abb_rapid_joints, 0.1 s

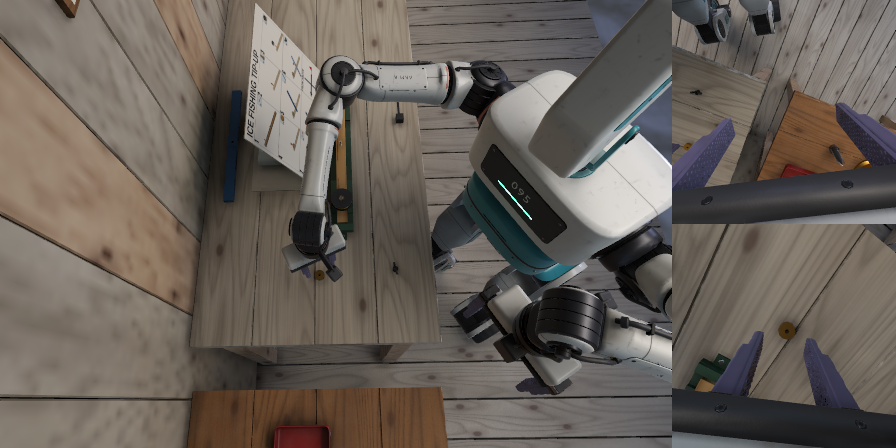R joints 105 27 -112 83 -75 78 -33, 524 -152 72, -1 -1 -100, 99 -11 0, 52. L joints -25 140 57 105 138 -94 52, 360 200 321, 0 0 -100, 0 100 0, 128. Torso joints 318. Base. Camera 610 148 1074, -17 -35 -92, -86 51 -4
T_ROB_R: MoveAbsJ [105.1,27.3,-111.6,82.8,-74.6,78.4,-32.7], vmax, fine, tool0;
T_ROB_R: g_MoveTo 51.5;
T_ROB_L: MoveAbsJ [-24.9,140.3,56.9,104.6,137.8,-94.1,52.0], vmax, fine, tool0;
T_ROB_L: g_MoveTo 128.0;
Set_torso [317.9];
Set_base [0.0,0.0,0.0];

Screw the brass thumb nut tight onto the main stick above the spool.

T_ROB_R: MoveAbsJ [104.8,27.6,-111.5,82.9,-74.9,77.5,-32.8], vmax, fine, tool0;
T_ROB_L: MoveAbsJ [-24.9,140.2,56.9,104.6,137.8,-94.1,51.9], vmax, fine, tool0;
Set_base [0.0,-0.1,0.0];
